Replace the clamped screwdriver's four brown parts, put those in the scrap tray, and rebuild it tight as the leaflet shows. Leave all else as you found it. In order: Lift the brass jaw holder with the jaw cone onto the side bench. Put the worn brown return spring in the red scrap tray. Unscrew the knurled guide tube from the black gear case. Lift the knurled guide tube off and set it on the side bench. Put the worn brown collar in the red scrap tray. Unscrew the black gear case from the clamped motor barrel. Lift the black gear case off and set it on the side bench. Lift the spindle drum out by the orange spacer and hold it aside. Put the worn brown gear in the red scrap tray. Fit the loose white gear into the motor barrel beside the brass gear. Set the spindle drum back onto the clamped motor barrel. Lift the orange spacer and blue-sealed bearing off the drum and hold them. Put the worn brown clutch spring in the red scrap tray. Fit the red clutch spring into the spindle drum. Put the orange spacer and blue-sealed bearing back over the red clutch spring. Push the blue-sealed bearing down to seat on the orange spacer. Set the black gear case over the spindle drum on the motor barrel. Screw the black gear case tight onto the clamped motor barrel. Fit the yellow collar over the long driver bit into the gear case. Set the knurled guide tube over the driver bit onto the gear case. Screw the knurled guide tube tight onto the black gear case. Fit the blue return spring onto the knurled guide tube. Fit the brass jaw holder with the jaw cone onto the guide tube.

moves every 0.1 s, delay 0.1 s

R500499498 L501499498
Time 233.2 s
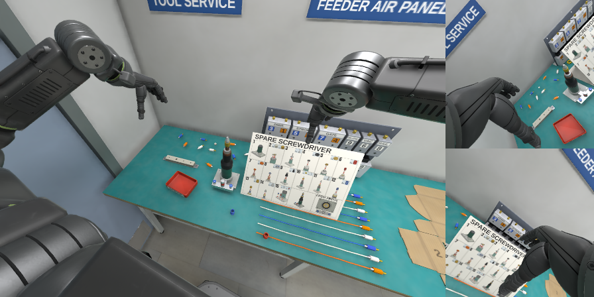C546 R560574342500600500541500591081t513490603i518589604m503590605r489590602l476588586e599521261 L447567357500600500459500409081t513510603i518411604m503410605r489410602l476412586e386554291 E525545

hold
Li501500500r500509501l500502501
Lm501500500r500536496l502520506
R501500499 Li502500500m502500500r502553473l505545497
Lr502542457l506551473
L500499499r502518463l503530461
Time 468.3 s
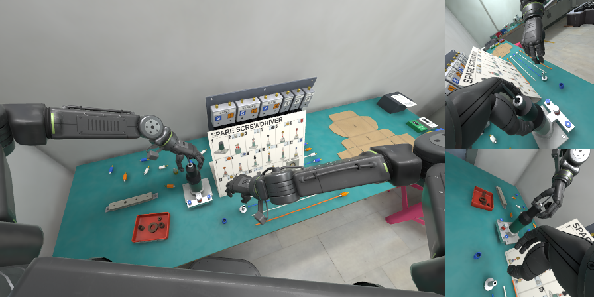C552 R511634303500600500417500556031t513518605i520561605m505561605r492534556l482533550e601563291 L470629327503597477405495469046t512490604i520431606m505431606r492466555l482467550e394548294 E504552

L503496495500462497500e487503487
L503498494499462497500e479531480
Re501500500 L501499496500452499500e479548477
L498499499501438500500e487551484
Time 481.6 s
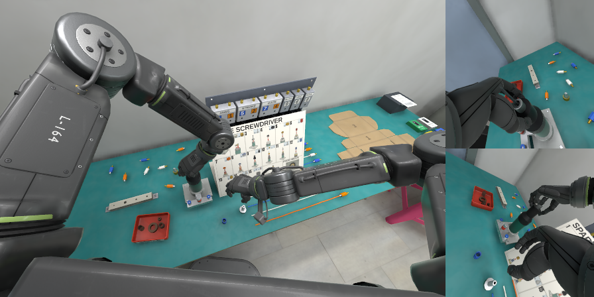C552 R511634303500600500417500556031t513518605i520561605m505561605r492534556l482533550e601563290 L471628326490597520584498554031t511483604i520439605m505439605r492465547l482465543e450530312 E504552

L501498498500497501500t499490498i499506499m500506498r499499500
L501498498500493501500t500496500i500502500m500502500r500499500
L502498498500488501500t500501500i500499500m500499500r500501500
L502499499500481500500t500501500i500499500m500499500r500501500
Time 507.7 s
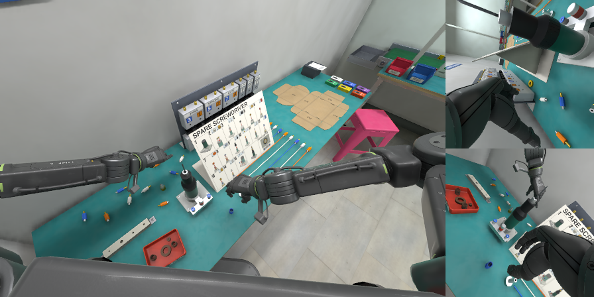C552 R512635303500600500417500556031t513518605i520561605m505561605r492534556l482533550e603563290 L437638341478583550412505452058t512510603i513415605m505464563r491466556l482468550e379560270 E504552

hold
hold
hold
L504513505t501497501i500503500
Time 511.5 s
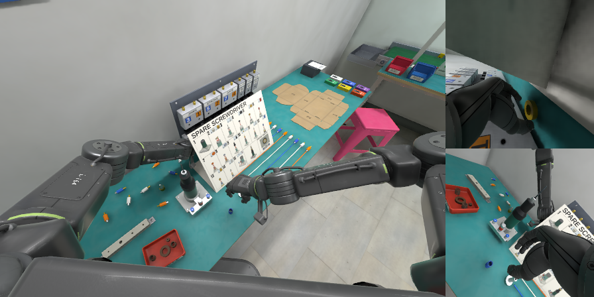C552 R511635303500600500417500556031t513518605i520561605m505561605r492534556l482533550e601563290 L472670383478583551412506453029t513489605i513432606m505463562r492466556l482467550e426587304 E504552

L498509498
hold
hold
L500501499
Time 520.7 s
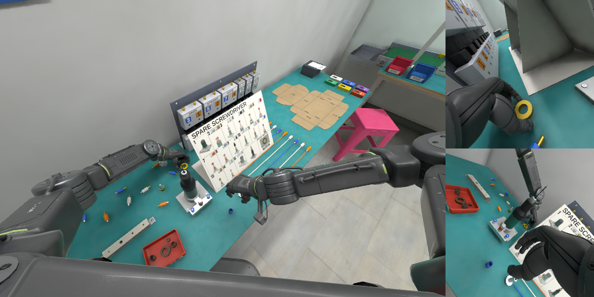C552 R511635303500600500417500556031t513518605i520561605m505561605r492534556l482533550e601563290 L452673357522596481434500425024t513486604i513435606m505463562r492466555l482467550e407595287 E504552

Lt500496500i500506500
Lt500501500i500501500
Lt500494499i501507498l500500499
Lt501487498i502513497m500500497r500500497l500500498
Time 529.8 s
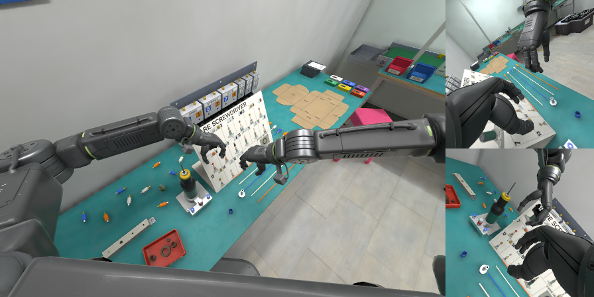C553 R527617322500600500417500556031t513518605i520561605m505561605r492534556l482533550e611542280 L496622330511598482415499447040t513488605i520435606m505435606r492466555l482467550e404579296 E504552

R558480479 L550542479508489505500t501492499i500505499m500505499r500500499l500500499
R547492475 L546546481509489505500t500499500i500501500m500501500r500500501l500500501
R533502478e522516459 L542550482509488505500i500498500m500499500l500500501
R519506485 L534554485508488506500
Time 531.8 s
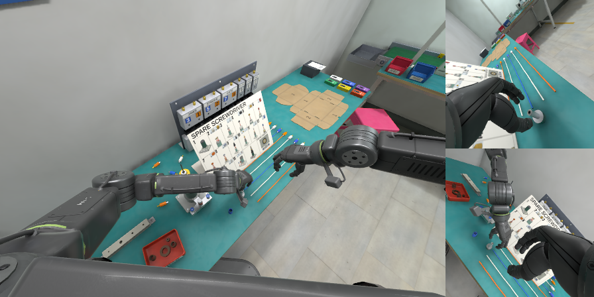C552 R547612315500600500417500556031t513518605i520561605m505561605r492534556l482533550e623547260 L519658322500600500431500428036t513485605i520436605m505436605r492466556l482467550e429603293 E504552

hold
L499511499
L499522499e504505497
L499533499
L499536499
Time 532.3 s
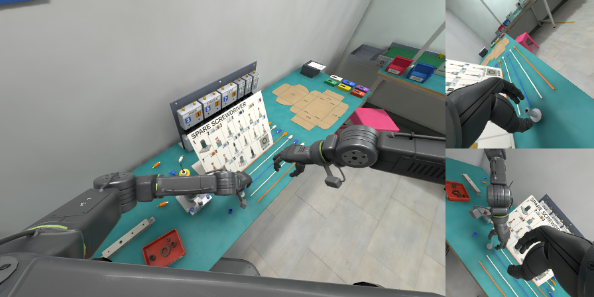C552 R547612315500600500417500556031t513518605i520561605m505561605r492534556l482533550e623547260 L519663322500600500431500428036t513485605i520436605m505436605r492466556l482467550e429605292 E504552

L499532499
L498526499
L498516499
hold
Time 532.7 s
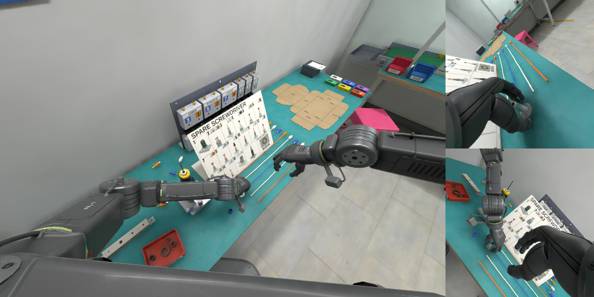C552 R547612315500600500417500556031t513518605i520561605m505561605r492534556l482533550e623546260 L519672322500600500431500428036t513485605i520436605m505436605r492466556l482467550e431608290 E504552

hold
hold
hold
Lt500497500i500503500m500503500
L500500499t500495500i500505500m500505500
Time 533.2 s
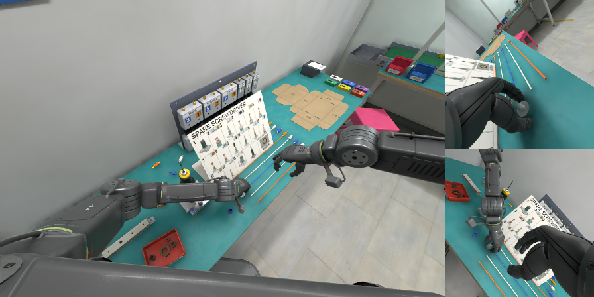C552 R547612315500600500417500556031t513518605i520561605m505561605r492534556l482533550e623546260 L519673321500600500431500428035t513485605i520437605m505437605r492466556l482467550e431608289 E504552

Lt500495500i500505500m500505500
Lt500495500i500505500m500505500
Lt500496500i500505500m500505500
Lt500496500i500505500m500505500
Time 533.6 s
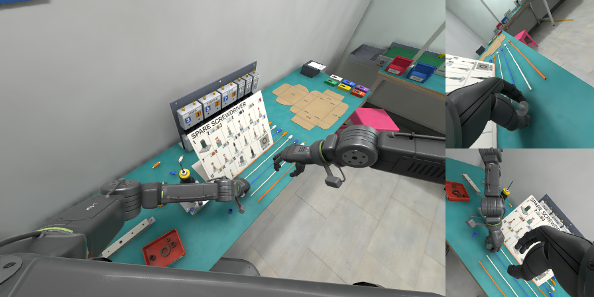C552 R547612315500600500417500556031t513518605i520561605m505561605r492534556l482533550e623546260 L519673321500600500431500428024t513479605i520443605m505443605r492466556l482467550e432608289 E504552

Lt500501500i500500499m500505500
Lt500494499i500502499m500502499r500500499l500500499
Lt501488497i499504499m500503498r500500498l500500498
L499498500r500500497l501500498
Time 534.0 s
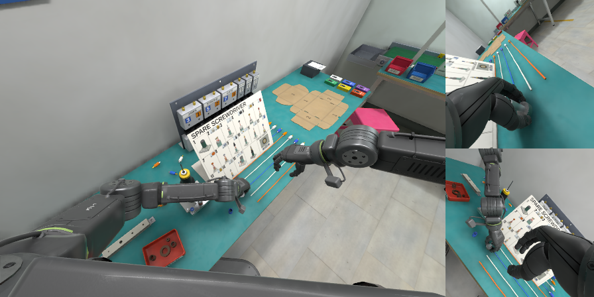C552 R547612315500600500417500556031t513518605i520561605m505561605r492534556l482533550e623546260 L519673321500600500431500428022t513479605i520444605m505445605r492466555l482467549e432608289 E504552

L499490499i499505499l501500498
L498479499i499506499m500505499r500500498l501500498
L496463499500501500500i499507498m500505498r500500498
L493449499500503500500r500500498l500500498e484478516
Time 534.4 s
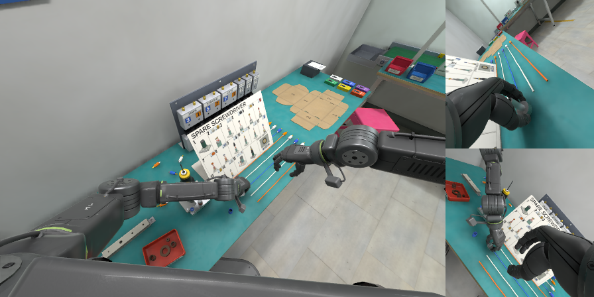C552 R547612315500600500417500556031t513518605i520561605m505561605r492534556l482533550e623546260 L519670321500600500431500428021t513478604i520443605m505444606r492466552l483467547e431607290 E504552

L486439499500505500500t500489498m500506498r500500498e476471518
L479435499500506500500t501487497i499507498r500500498l500500498e470467518
R498500499 L471434498499506500500t501486496r500500498e464465514
L465435498499506500500r500500498l500499498e460462510
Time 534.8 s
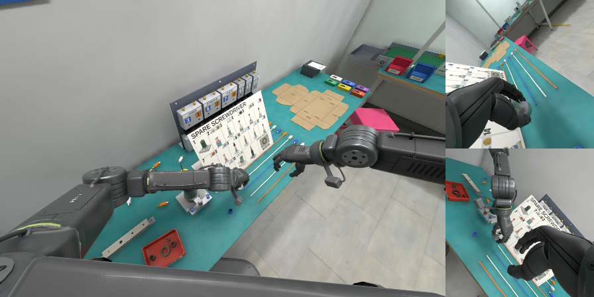C552 R547612315500600500417500556031t513518605i520561605m505561605r492534556l482533550e623547260 L514649321500600501427501432021t513478605i520444605m506445605r492466550l482467545e421597295 E504552

L460437497500507500500e456460505
L456439497500507500500m499506497r499499499
L453442497500507500500
L451444497499506500500
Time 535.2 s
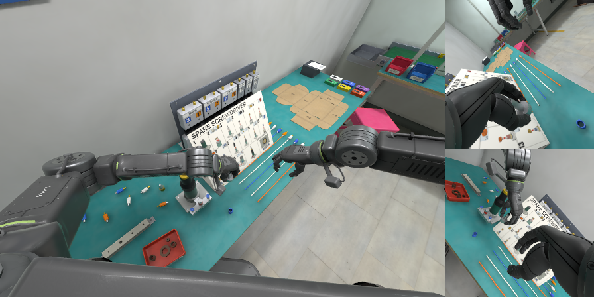C552 R547612315500600500417500556031t513518605i520561605m505561605r492534556l482533550e623547260 L501630321500600501422501437021t513478604i520444605m505445605r491465548l482466543e408585296 E504552

L448446497499506500500
L447447497499506500500i499508498m500506498r500499499l500499499
L444450497500507500500
L444453497500507500500
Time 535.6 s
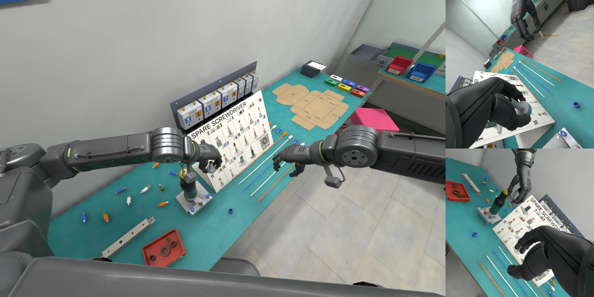C552 R547612315500600500417500556031t513518605i520561605m505561605r492534556l482533550e623547260 L487616320501600500419501441021t513478604i520444605m505445605r491465547l482465543e396575291 E504552

L446461498500506500500
L452470498500505500500
R500499499 L463486498
L475499499500503500500
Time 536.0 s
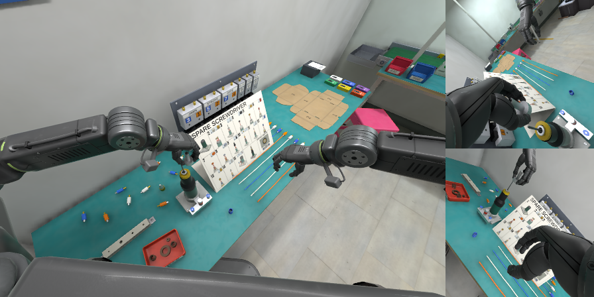C552 R547612315500600500417500556031t513518605i520561605m505561605r492534556l482533550e624547261 L470604320501600501415501447021t513478604i520444605m505445605r491464547l482465543e381563277 E504552

L486506499
hold
hold
hold
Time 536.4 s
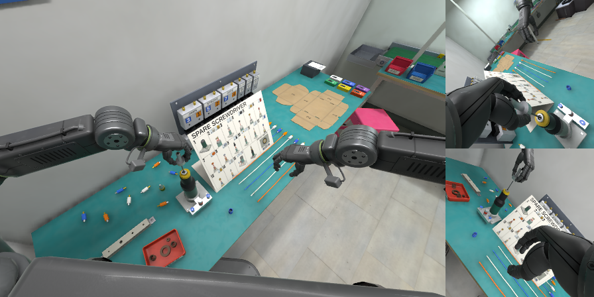C552 R547612315500600500417500556031t513518605i520561605m505561605r492534556l482533550e624546260 L466606320501600500414501449021t513478604i520444605m505445605r491464547l482465543e380562274 E504552

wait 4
L501500498
hold
hold
L500499499
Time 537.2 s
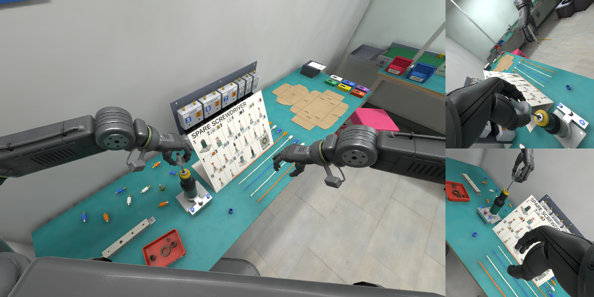C552 R547612315500600500417500556031t513518605i520561605m505561605r492534556l482533550e624546260 L467606319500600500414501448021t513478604i520444605m505445605r491464547l482465543e380562274 E504552

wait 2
L499505500498482499500
L498511500497464497500
L498516499497449497500
L499517499499445497500e511516512
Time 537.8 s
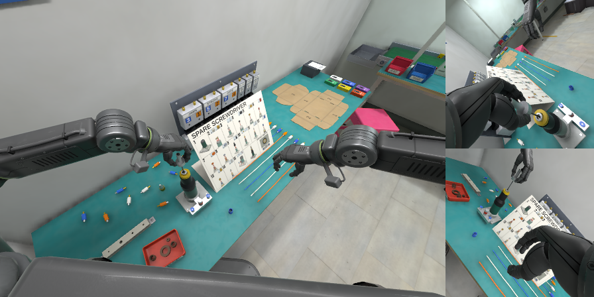C552 R547612315500600500417500556031t513518605i520561605m505561605r492534556l482533550e624546260 L466608320502600498427500432021t513478604i520444605m505445605r491464547l482465543e380564274 E504552

L501515499501451498500t500487497m501505499
L501513500501459498500
L501512499501467499500e515512519
L502512498500471500500e517492528
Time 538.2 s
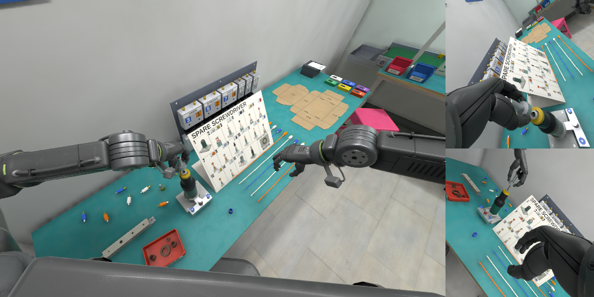C552 R547612315500600500417500556031t513518605i520561605m505561605r492534556l482533550e624546261 L466612320504600499466500406021t512478604i520444605m505444605r491464547l482465543e383568277 E504552

L503512498500472500500e522461541
Re499499501 L503511498500472500500e532433551
L501510499500472500500e544419553
L498509500500471501500t505487497m499508497e555419549
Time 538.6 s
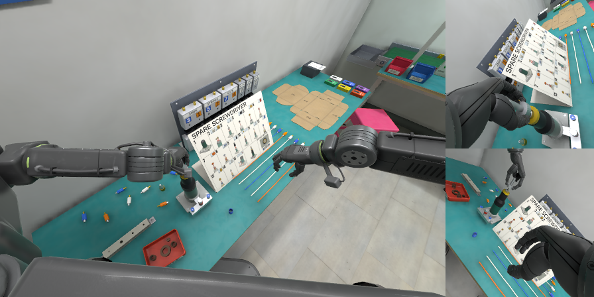C552 R547612315500600500417500556031t513518605i520561605m505561605r492534556l482533550e624546261 L468617319506600500499500400021t508477604i520445605m506443606r491464547l482465543e392555292 E504552

L498509500500467502500e570422546
L498509499500458502500t508487497e588428542
L498507500500449502500e595439534
L499504500500443502500e593452523
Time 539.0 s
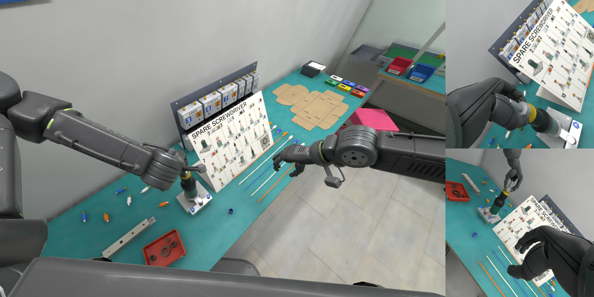C552 R547612315500600500417500556031t513518605i520561605m505561605r492534556l482533550e624546261 L467621319506600502536499407020t511477604i520445605m505444605r491464547l482465543e415533306 E504552

L500502499500448502500e575467513
L501501498500464501500t504487496m500506498
L502499498
Lm500508498
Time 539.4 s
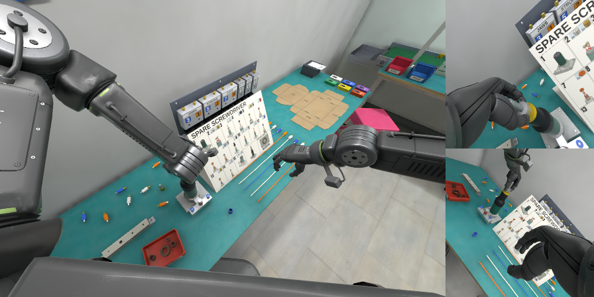C552 R547612315500600500417500556031t513518605i520561605m505561605r492534556l482533550e623546260 L466621320502600504576501435020t511477604i520445605m505443606r491464547l482465543e432524309 E504552

hold
Lt506488497m500510497
hold
L501500498500503500500e503496500
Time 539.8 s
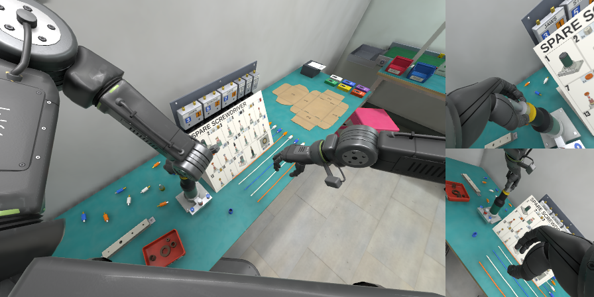C552 R547612315500600500417500556031t513518605i520561605m505561605r492534556l482533550e623546260 L466621319502600504579501438020t511477604i521445605m505442606r491464547l482465543e433524309 E504552

L500500498500511500500e505491497
L500500498500525500500
L499500499500545500500e477492491
L500500499499562500500e440508486
